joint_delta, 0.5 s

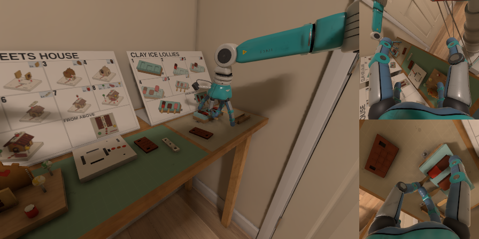R joints 54 68 -60 82 -99 72 -74, 520 -436 41, 11 2 -99, 15 -99 0, 0, tips 0 -6 122, 77 0 121, 0 7 122, -79 0 120. L joints 41 35 -10 113 -76 94 -128, 376 117 265, -19 -82 -54, -97 25 -4, 126, tips 0 73 123, 73 0 123, 0 -73 123, -73 0 123. Torso joints 439. Base. Camera 155 -49 264, 77 -48 -43, -53 -85 0

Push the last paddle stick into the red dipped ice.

R515475497458499505484500t500520485i499500500m500471475r504500501 L500500500499500500500500 B500500500
